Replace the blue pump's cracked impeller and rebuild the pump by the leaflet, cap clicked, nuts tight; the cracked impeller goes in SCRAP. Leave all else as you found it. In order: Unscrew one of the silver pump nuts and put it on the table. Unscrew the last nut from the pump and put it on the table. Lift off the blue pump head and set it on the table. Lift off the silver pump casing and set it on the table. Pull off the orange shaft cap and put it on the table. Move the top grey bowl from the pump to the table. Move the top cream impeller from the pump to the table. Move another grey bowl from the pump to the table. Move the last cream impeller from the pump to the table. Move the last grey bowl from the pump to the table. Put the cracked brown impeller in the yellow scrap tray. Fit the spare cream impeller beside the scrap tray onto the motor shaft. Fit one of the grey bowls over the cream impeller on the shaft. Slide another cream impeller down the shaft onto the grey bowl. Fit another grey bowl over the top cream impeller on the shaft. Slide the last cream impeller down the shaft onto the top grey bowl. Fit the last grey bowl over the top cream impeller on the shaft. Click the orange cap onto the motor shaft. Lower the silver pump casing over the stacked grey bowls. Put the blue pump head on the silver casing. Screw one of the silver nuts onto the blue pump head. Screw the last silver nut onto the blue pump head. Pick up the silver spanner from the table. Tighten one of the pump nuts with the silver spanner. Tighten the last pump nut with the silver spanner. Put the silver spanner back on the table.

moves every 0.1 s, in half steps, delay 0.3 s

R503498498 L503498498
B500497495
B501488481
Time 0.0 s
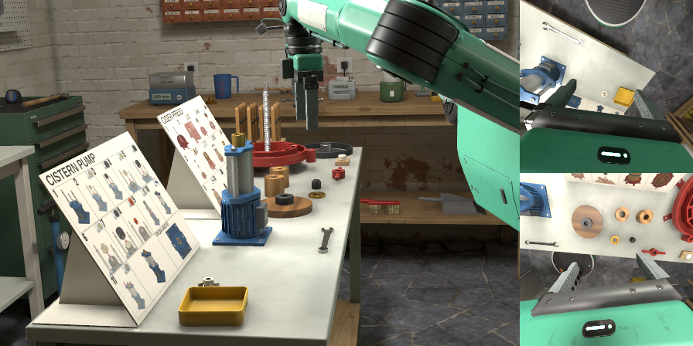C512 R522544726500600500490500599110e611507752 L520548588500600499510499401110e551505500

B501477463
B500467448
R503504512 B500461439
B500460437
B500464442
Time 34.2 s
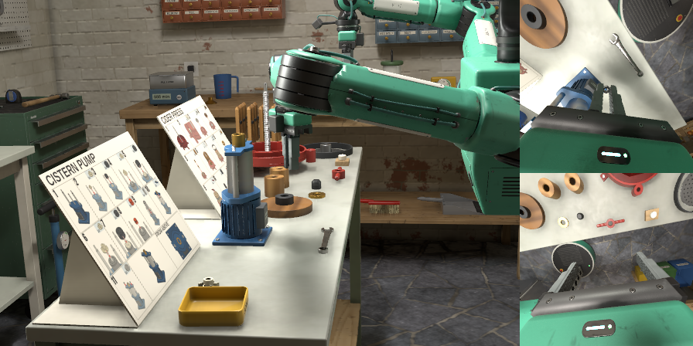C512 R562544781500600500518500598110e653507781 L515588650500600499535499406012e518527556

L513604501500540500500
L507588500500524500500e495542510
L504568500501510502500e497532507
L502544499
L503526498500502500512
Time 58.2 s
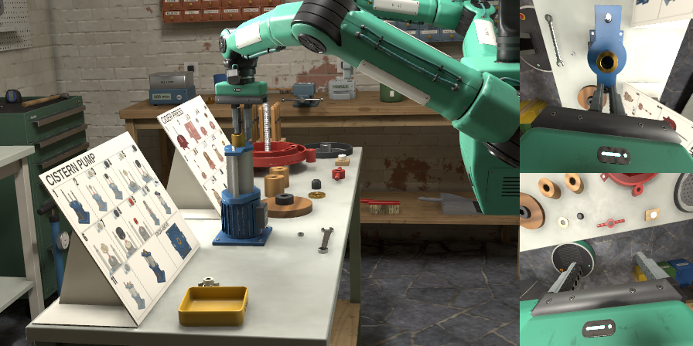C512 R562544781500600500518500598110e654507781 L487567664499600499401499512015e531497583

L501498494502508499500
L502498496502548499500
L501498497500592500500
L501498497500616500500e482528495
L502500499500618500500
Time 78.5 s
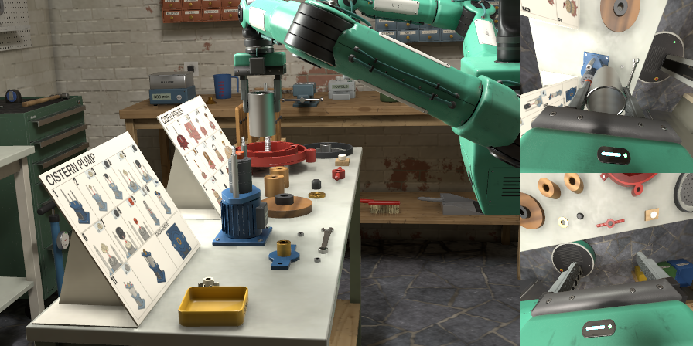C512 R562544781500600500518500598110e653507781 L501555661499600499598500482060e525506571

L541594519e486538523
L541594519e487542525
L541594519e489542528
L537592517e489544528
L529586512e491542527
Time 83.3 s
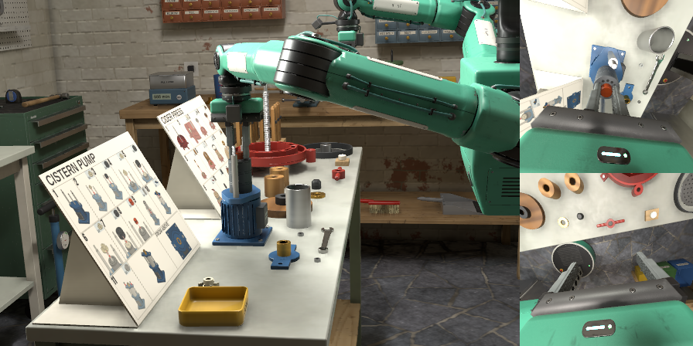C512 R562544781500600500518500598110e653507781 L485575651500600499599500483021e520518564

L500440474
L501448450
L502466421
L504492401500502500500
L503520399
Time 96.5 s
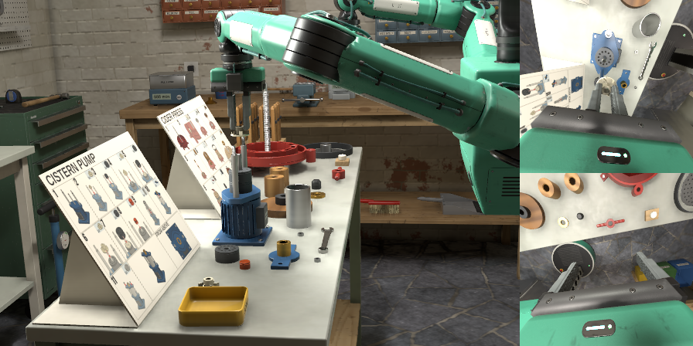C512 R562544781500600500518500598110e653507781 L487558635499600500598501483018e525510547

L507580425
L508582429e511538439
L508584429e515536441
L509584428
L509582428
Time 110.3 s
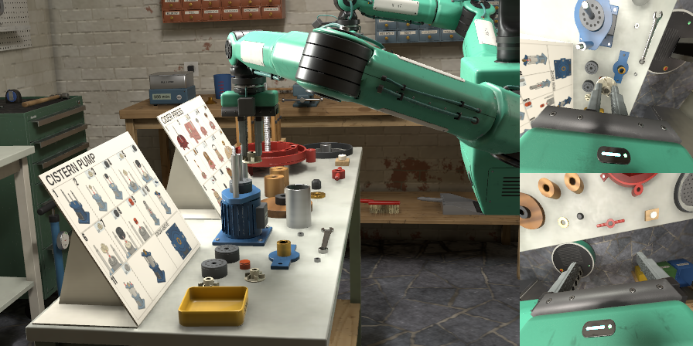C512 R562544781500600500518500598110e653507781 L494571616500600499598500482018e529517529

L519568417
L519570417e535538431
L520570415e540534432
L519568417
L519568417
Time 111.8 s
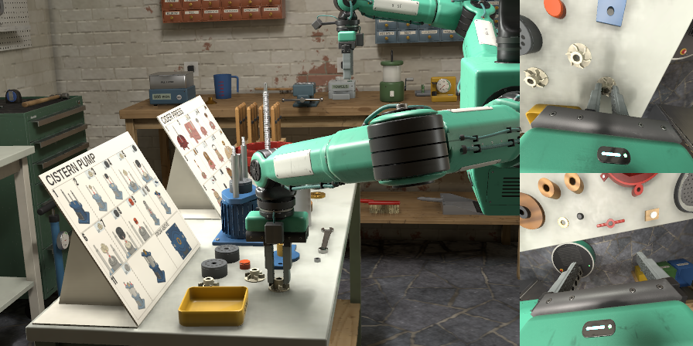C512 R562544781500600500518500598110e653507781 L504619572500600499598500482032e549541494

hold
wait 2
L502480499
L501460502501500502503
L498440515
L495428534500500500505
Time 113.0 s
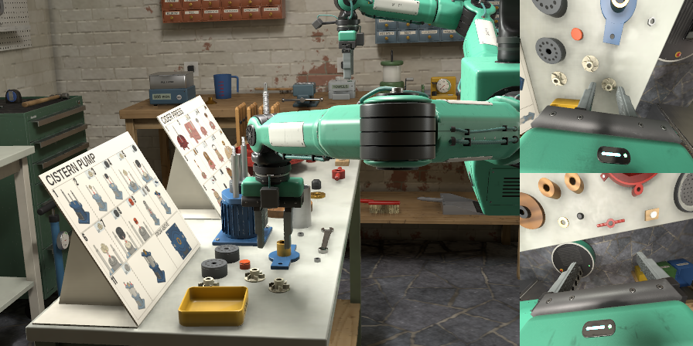C512 R562544781500600500518500598110e653507781 L501600583499600499598500482045e543533500

L483426579502500499506e462462571
L483428579e467460572
L485426578500500500505
L485428578
L485428578501500502504
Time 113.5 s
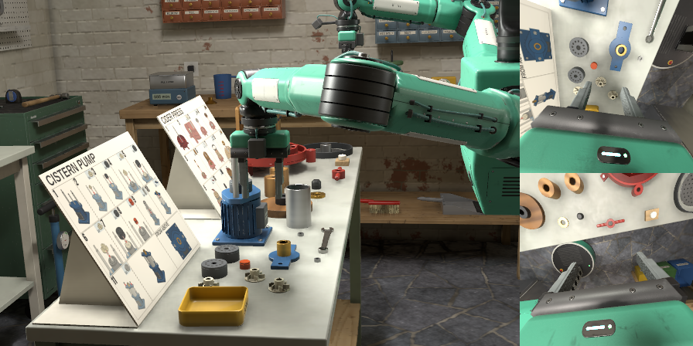C512 R562544781500600500518500598110e653507781 L496581604500600499598500482056e533522518

L484434581
L483440586
L480458593
L479478598e482486603
L480500600502500499500e484496607
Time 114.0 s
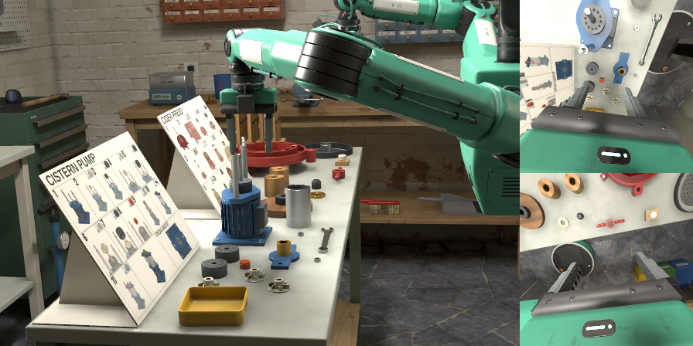C512 R562544781500600500518500598110e653507781 L491564626500600499598500483065e526513540

L483520593
L487558562
L492588529
L496602505
L501596497
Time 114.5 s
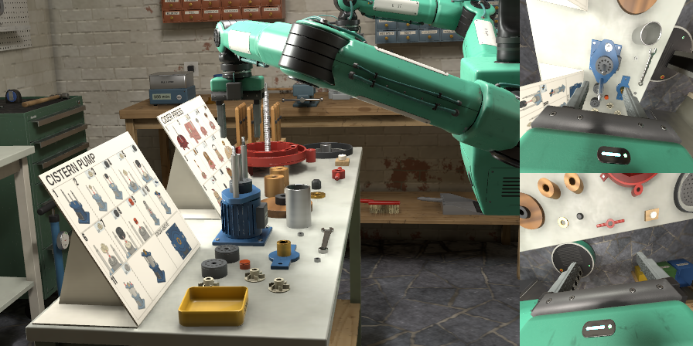C512 R562544781500600500518500598110e653507781 L486566650500600499598500483065e521514564

L502578496
L503558498
L502540499
L502524496
L501510497
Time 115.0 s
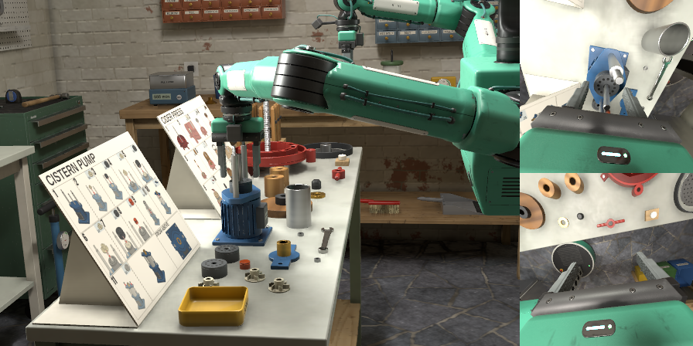C512 R562544781500600500518500598110e653507781 L485589651500600500598500482065e518525564

hold
hold
L503498498500500500460
L502498496500500500460
L502498496500500500460
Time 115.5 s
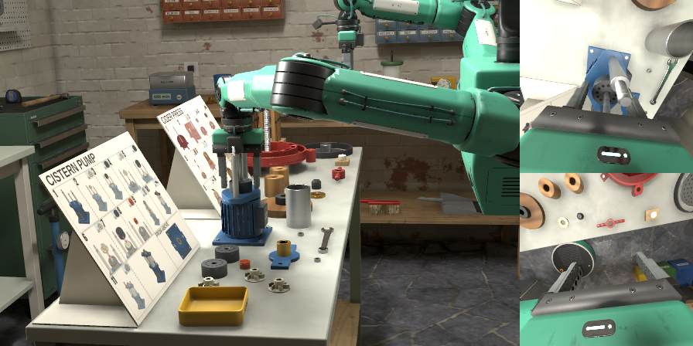C512 R562544781500600500518500598110e653507781 L485593651500600500598500482065e517527564

L501498497500500500490
L501498497500500500490
L501498497500500500490
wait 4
L502480496
L502462496e506474506
L501446497e508470505
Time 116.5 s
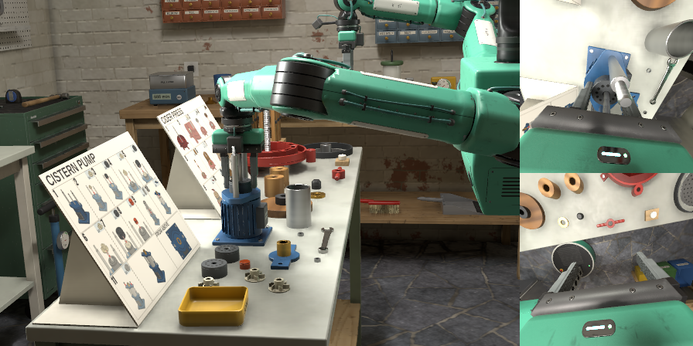C512 R562544781500600500518500598110e653507781 L485593651500600500598500482051e517527564

L502442496
L502440496
L501440497
L502440496
L502436496
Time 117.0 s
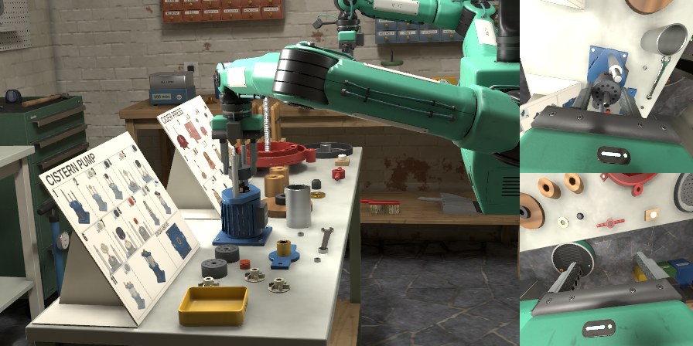C512 R562544781500600500518500598110e654507781 L485582651500600500598500482051e519520564

L503426498
L506420491
L522438460
L538468424
L546500403e516492401
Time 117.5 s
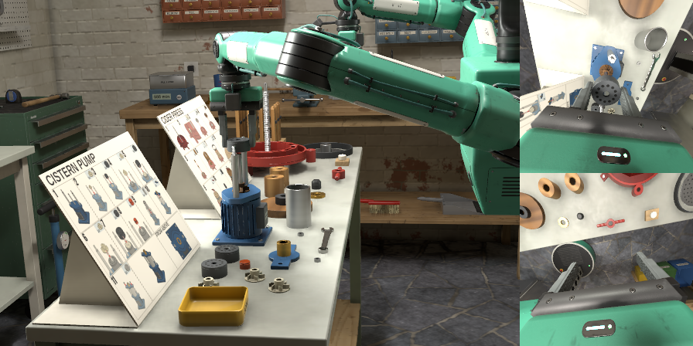C512 R562544781500600500518500598110e653507781 L485565651500600500598500483051e522513565

L548524399500500500500
L546548408
L541566418
L538576422
L537578423
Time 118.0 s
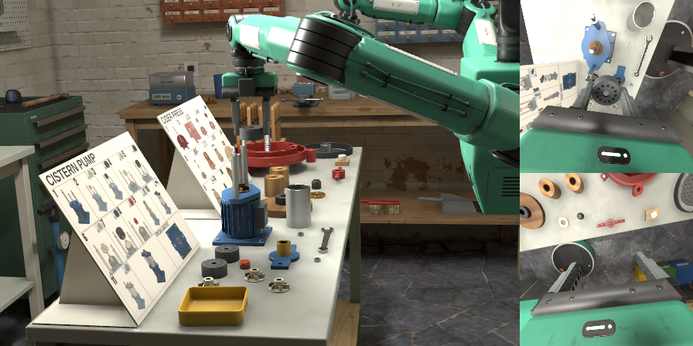C512 R562544781500600500518500598110e653507781 L495562631499600500598501482051e527512540

L537578423500500500500
L539578423e524536429
L538578424e528534431
L536578426
L538578424
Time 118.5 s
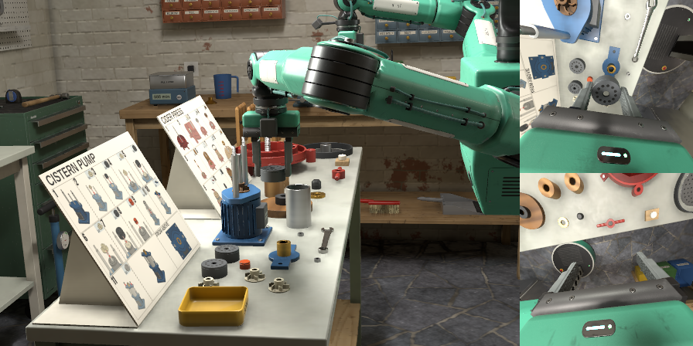C512 R562544781500600500518500598110e653507781 L505582611499600500598500482051e532522520

L538578424
L534578429
L530580439e533538451
L519574459e517530475
L508562483
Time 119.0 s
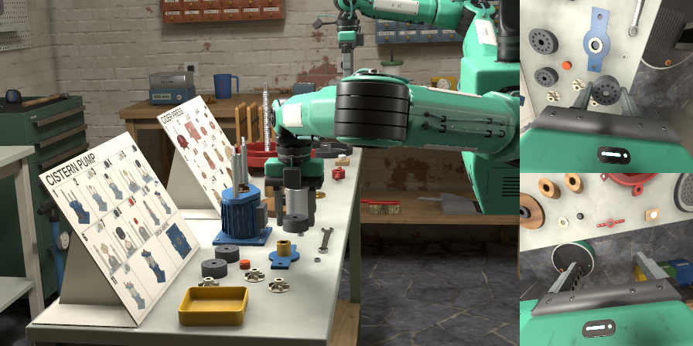C512 R562544781500600500518500598110e653507781 L516603592500600500598500482051e542534502

L502544496498500501500
L502528499498500501515
L502512499
hold
hold
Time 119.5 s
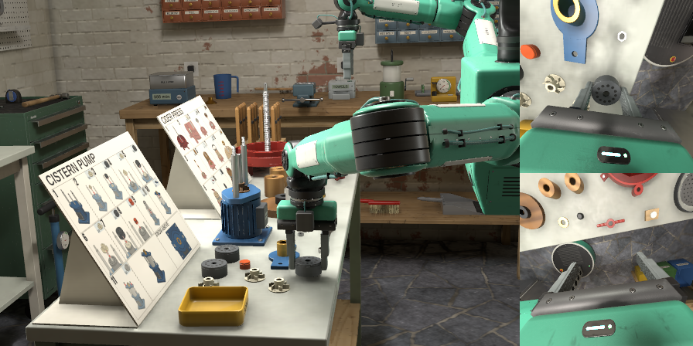C512 R562544781500600500518500598110e653507781 L519620586500600499598500482054e543539500

hold
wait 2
L502480499
L500458500500500500497
L496432509
L492418521500500500495e494462513
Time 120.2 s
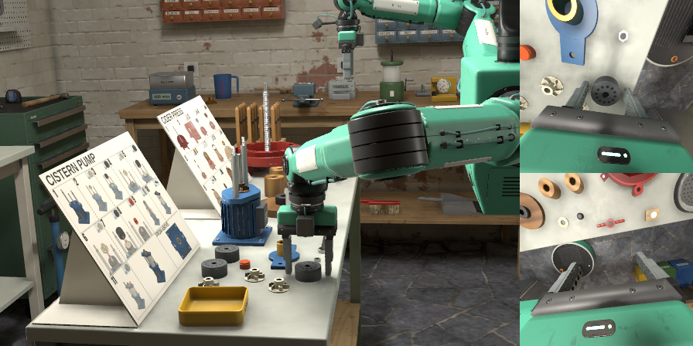C512 R562544781500600500518500598110e653507781 L519620586500600499598500482066e543539499

L480412543e477454538
L471414563500500500494e464454556
L466418573e458456569
L466420573502500499494e463458568
L467420572e466460571
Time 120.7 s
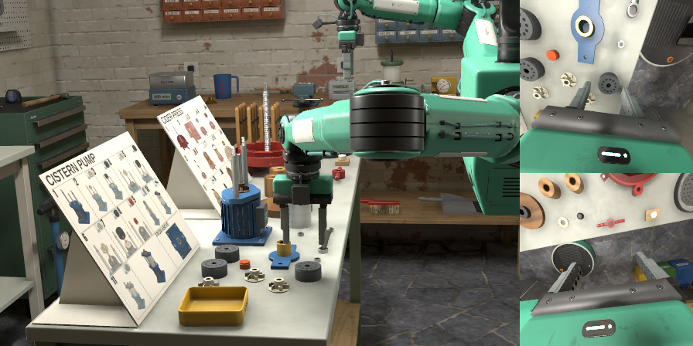C512 R562544781500600500518500598110e653507781 L515601592499600499598500482052e539530506

L466420571500500500494e470460573
L466420571e474460575
L467420572501500502494
L466420573
L466426573
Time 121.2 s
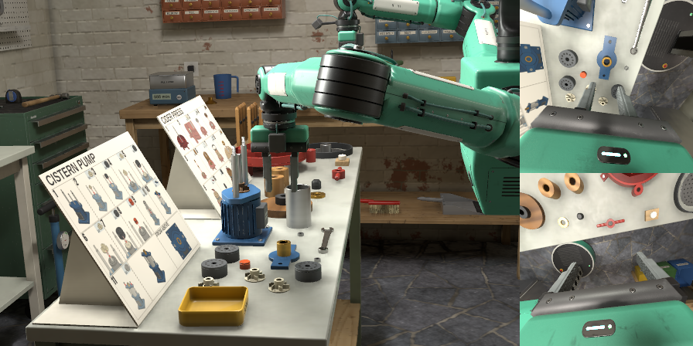C512 R562544781500600500518500598110e653507781 L505581612500600499598500482040e531518524

L461440581
L456458589
L453482595500500500500
L455506594500500500497e482506608
L466544571e484522581
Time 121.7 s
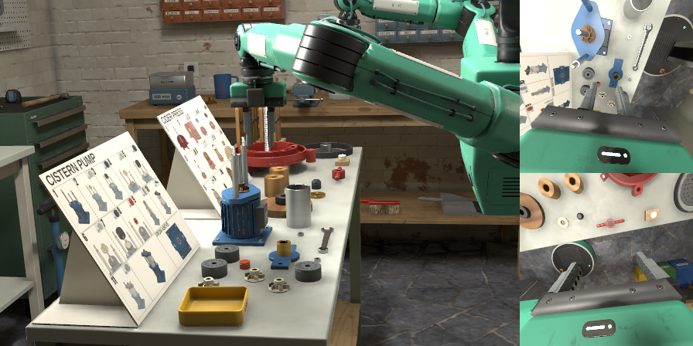C512 R562544781500600500518500598110e653507781 L495562633500600499598500482034e525511547

L479578542e484538546
L490600514e482550516
L496602500e483548503
L501588497
L502566499
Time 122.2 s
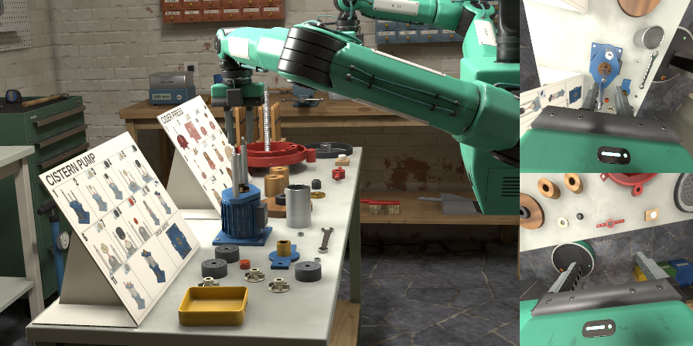C512 R562544781500600500518500598110e653507781 L485572651500600499598500482031e520518565

L503542498
L503526498
L502510496
hold
L501498497
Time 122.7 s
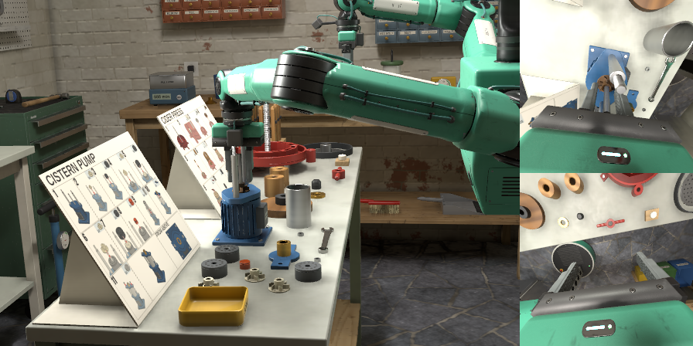C512 R562544781500600500518500598110e654507781 L485590651500600499598500482031e518525564

L502498499500500500468
hold
hold
hold
hold
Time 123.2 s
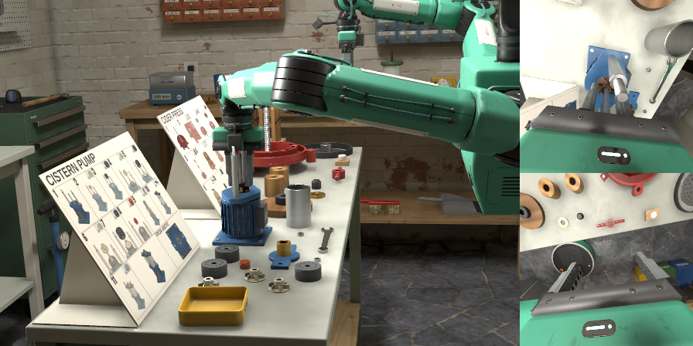C512 R562544781500600500518500598110e654507781 L485591651500600499598500482019e518525564

hold
L501480497
L501462497
L502446496
L502442496
L502440496
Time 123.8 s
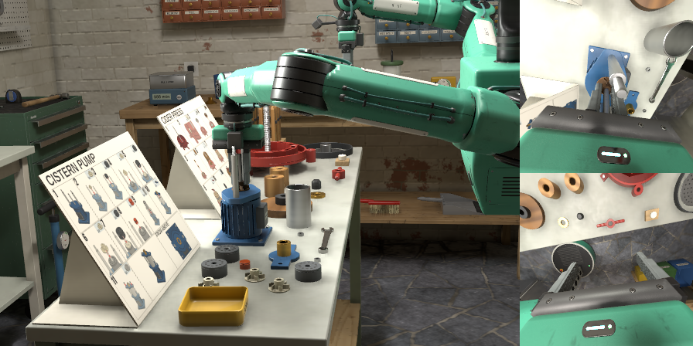C512 R562544781500600500518500598110e653507781 L485588651500600499598500482018e518524564

L503440498
L502440496
L502438496
L502426496e514466510
L501420490e515464505
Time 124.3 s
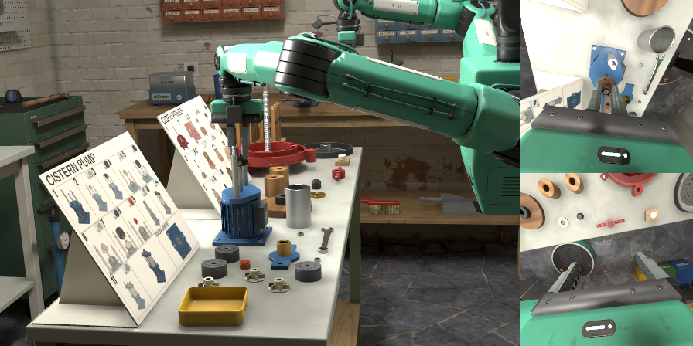C512 R562544781500600500518500598110e654507781 L485573651500600499598500482018e520517564

L498438456e512474471
L493468417
L486494391
L485508386
L488524390
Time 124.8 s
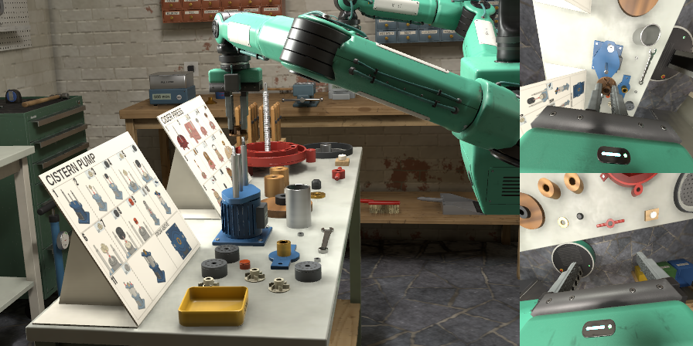C512 R562544781500600500518500598110e653507781 L484557643499600499598500482018e524510558

L491538395500500500500e515524411
L491550399e516528417
L491554399e517534421
L490558400e519538425
L490558400e522536430
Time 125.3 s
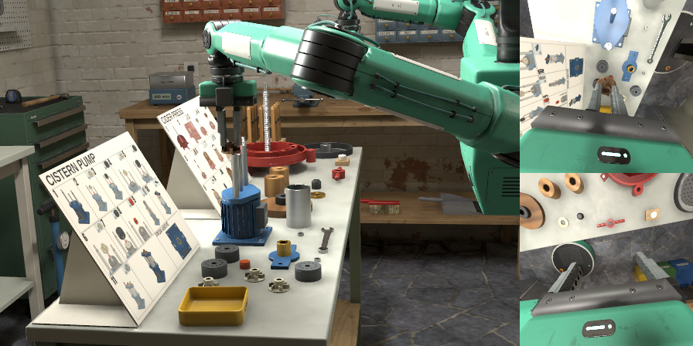C512 R562544781500600500518500598110e653507781 L481565615499600500598501482018e528515533

L491556402e526534432
L491556402
L490556400
L490558400
L491558402
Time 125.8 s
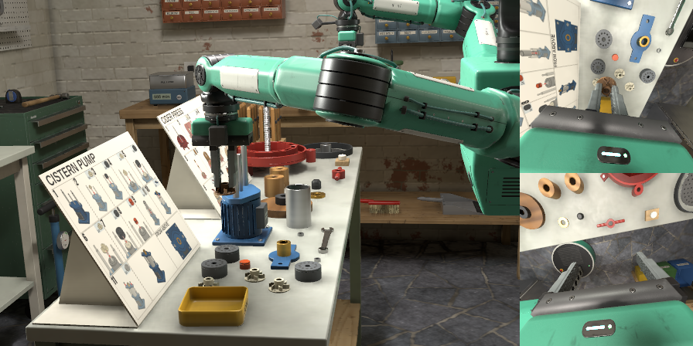C512 R562544781500600500518500598110e653507781 L479580589500600500598500482018e535525514

L490558400e533530451
L491556402e533526455
L489554403e533528458
L490552409e528528466
L492546420e525520472
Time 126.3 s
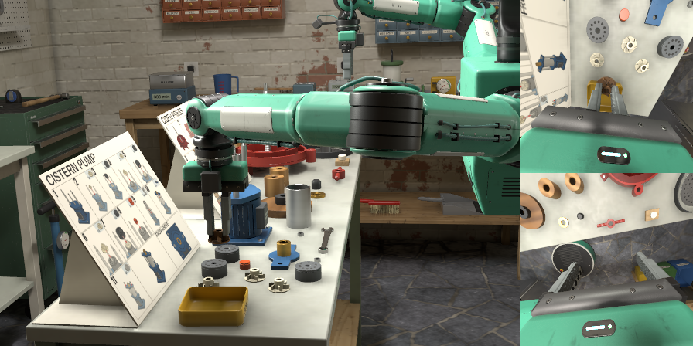C512 R562544781500600500518500598110e653507781 L476596564500600500598500482018e544534499

L495534439e515514483
L498522459e510512489
L500510481
L500502493
hold
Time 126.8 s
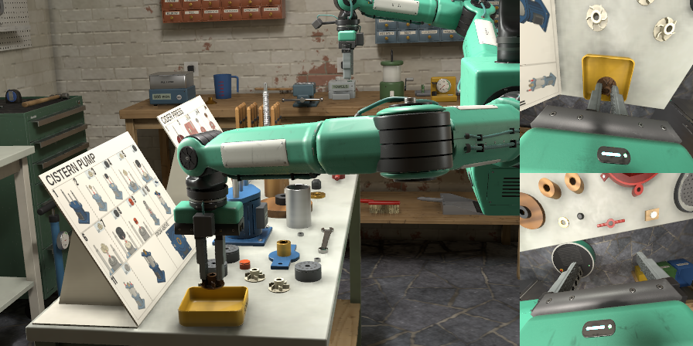C512 R562544781500600500518500598110e653507781 L475607545500600500598500482018e551539492

hold
hold
hold
L501498502
L502498503
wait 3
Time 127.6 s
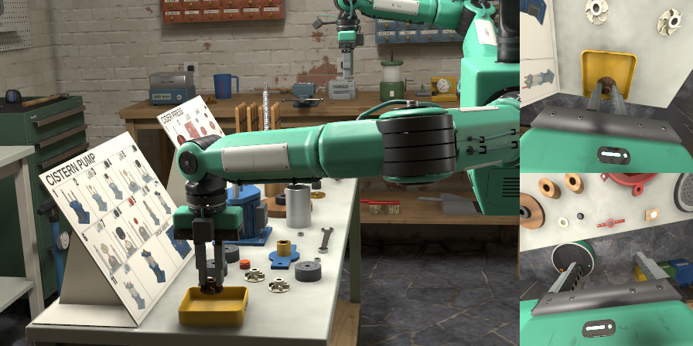C512 R562544781500600500518500598110e653507781 L474608545500600500598500482018e551539492

L503514501
L503530505
L504540507
L504542507
L504534502
L503522501498500501514
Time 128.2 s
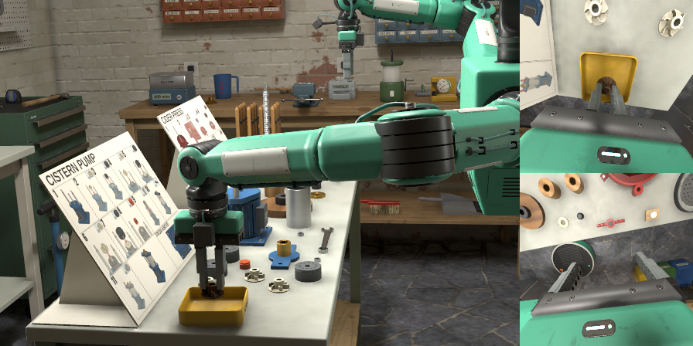C512 R562544781500600500518500598110e653507781 L475612546500600500598500482018e550541493

L502510499
hold
hold
hold
hold
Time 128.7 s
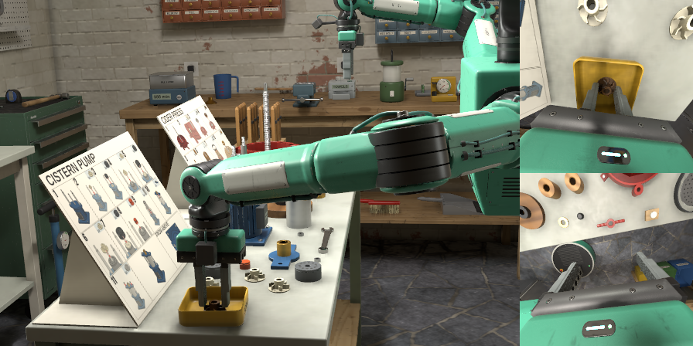C512 R562544781500600500518500598110e653507781 L475619546500600499598500482032e549543493

L503482501
L502466503
L497458525
L494462551
L488474578e456482546
L486490591e447484559
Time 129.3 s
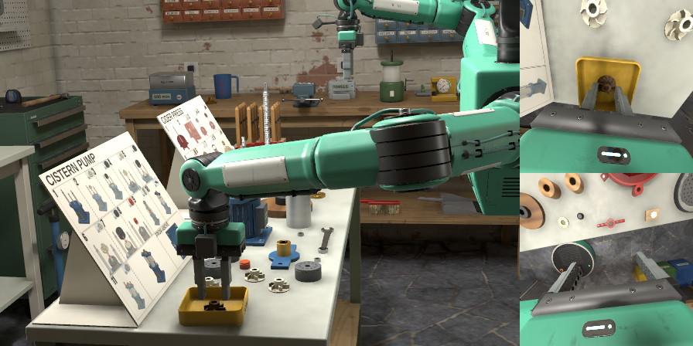C512 R562544781500600500518500598110e653507781 L475613548500600499598500482032e549541494

L488500590
L491506579
L494504558503500501500
L496504538
L497502518
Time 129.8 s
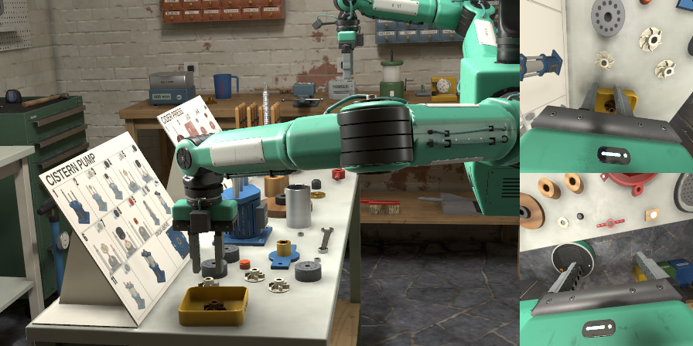C512 R562544781500600500518500598110e653507781 L471611570500600499598500482032e537538506

hold
hold
hold
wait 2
L502500496
hold
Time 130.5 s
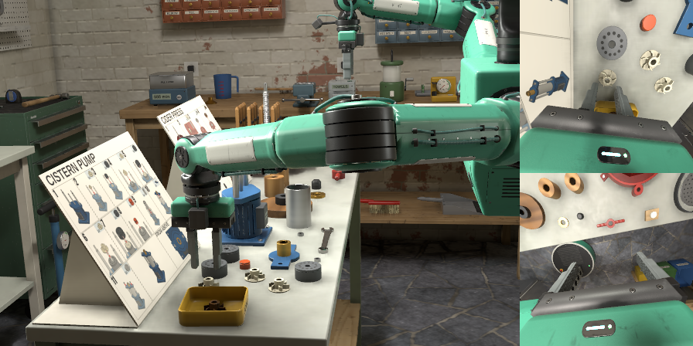C512 R562544781500600500518500598110e653507781 L470612575500600500598500482032e535539510

hold
L502498499
hold
L502500499
L504508502
L506520506
L503528505
L502528503
L503524501
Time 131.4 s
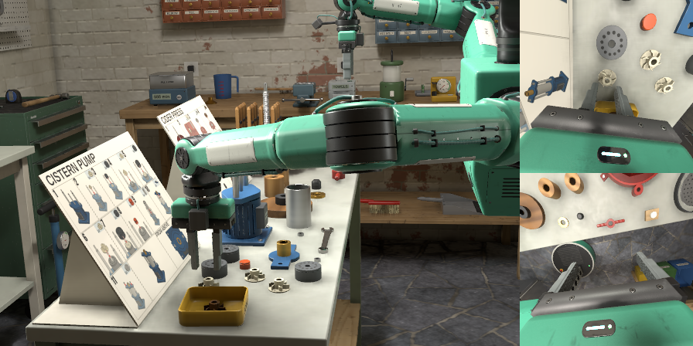C512 R562544781500600500518500598110e653507781 L470613575500600500598500482032e534540510

L503518498
L502508499
hold
hold
L502498499500500500468
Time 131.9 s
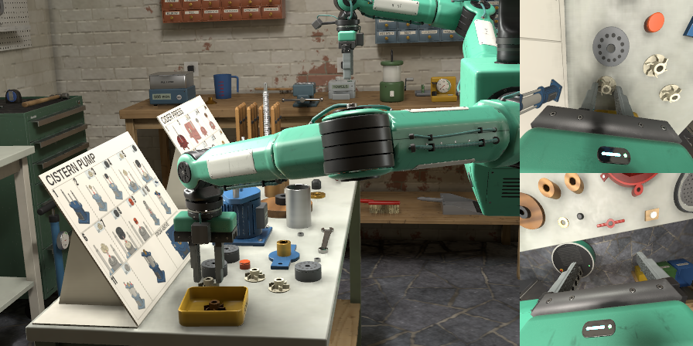C512 R562544781500600500518500598110e653507781 L470619576500600500598500482032e534542510

hold
hold
hold
hold
hold
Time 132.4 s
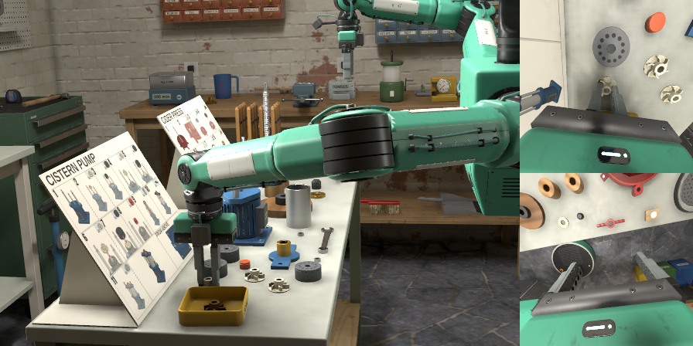C512 R562544781500600500518500598110e653507781 L470620576500600500598500482017e534542511

L502480499
L504458502
L507436522e496468512
L510424543
L515416561
L518416571
L519416575
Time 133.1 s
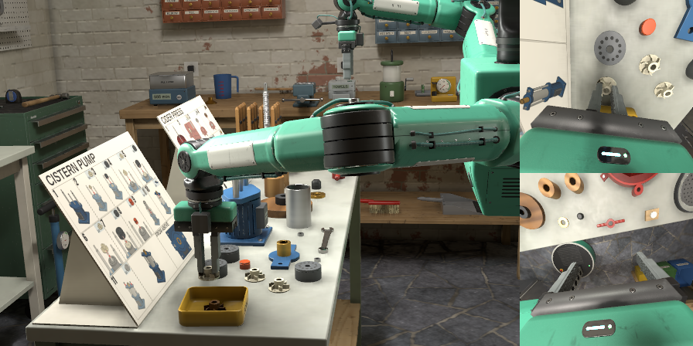C512 R562544781500600500518500598110e653507781 L471610579499600500598501482017e533537512

L520414577
L519416575e483456556
L519414575
L519414575
L519416575
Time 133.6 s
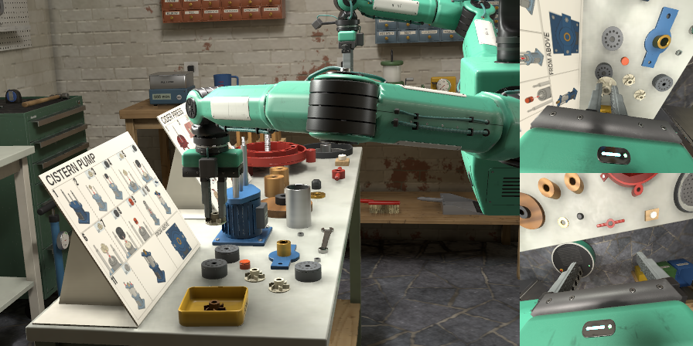C512 R562544781500600500518500598110e653507781 L475588599499600499598500482017e528526524

L519418575
L519420575
L521432586
L523448594e491468588
L525470604e493476594
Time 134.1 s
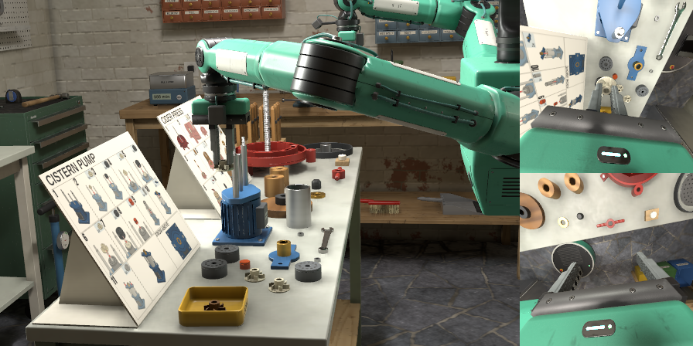C512 R562544781500600500518500598110e653507781 L479566619500600499598500482017e525516540

L524488603e493488594
L520516584e491506576
L516536559e491516553
L508544528
L504538507
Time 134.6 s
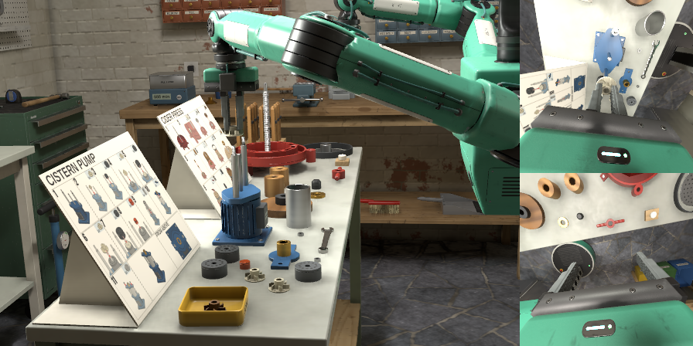C512 R562544781500600500518500598110e653507781 L484557646500600499598500482017e523511563

L501522497
L502506496
hold
hold
L502510496
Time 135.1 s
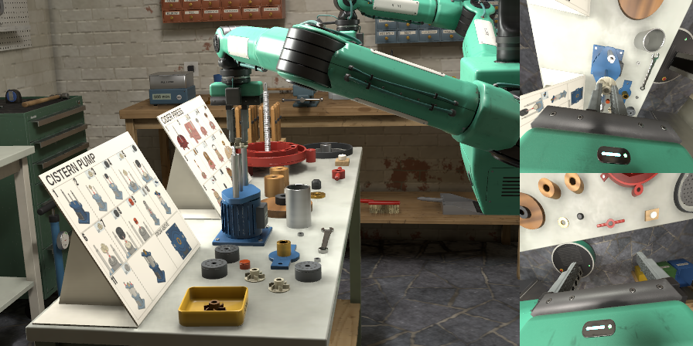C512 R562544781500600500518500598110e653507781 L485566651499600499598500482017e521514565

L502520496
L502522496499500498500
L501514497
L501514497
L503520498
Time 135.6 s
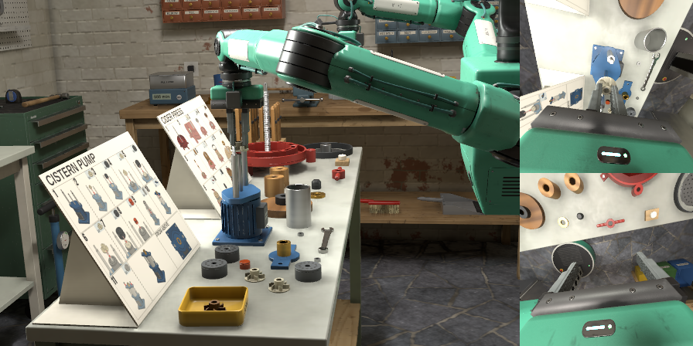C512 R562544781500600500518500598110e653507781 L485569651500600499598500482017e521516565

L502534496
L503544498
L502552499
L501552497
L501552497
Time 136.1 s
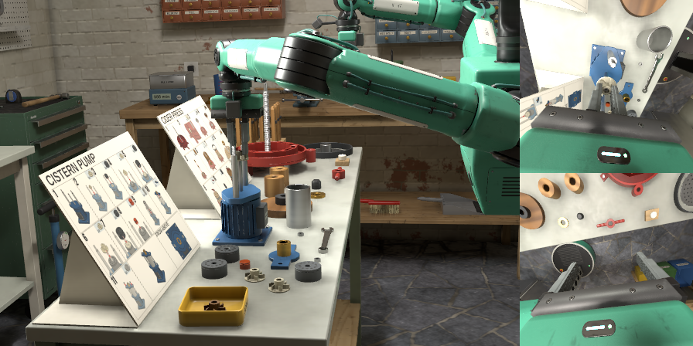C512 R562544781500600500518500598110e653507781 L485576651500600499598500482017e519519565

L502546496
L502536496
L501524497
L502512499
hold
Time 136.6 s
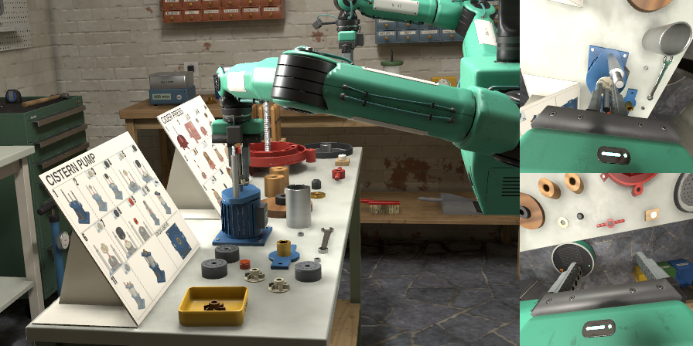C512 R562544781500600500518500598110e654507781 L485589651500600499598500482017e518526564

hold
hold
L502500496500500500515
hold
hold
